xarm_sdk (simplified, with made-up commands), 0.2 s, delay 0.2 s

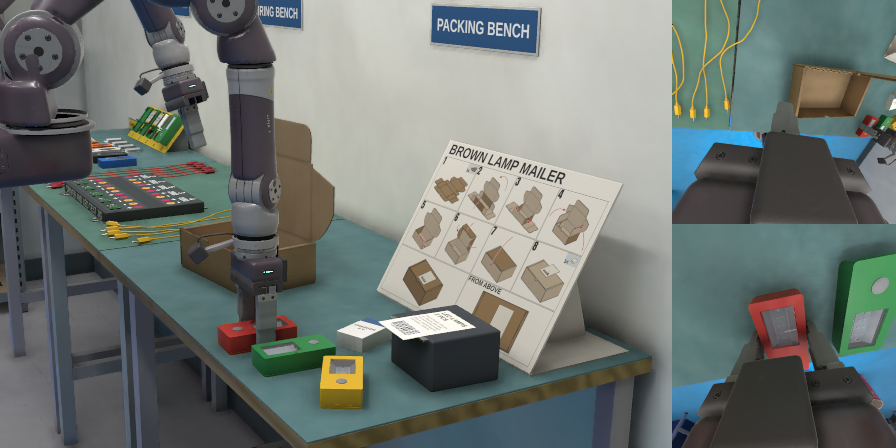R 322 -312 19, -2 -3 -100, -14 -99 3, 61. L 492 208 225, 16 -25 -95, -3 -97 25, 0. Base. Camera -365 -1501 546, 56 79 -25, 82 -57 0
right.set_servo_cartesian([322.1, -311.6, 18.9, 178.2, 0.8, -8.4])
right.set_gripper_position(554)
left.set_servo_cartesian([492.1, 207.7, 224.6, 165.3, -9.2, 0.4])
left.set_gripper_position(0)
base.move(0.0, 0.0, 0.0)

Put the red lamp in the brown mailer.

right.set_servo_cartesian([321.9, -311.2, 19.2, 178.2, 0.8, -8.4])
right.set_gripper_position(527)
left.set_servo_cartesian([492.1, 207.6, 224.5, 165.2, -9.2, 0.4])
base.move(0.0, -0.1, 0.0)
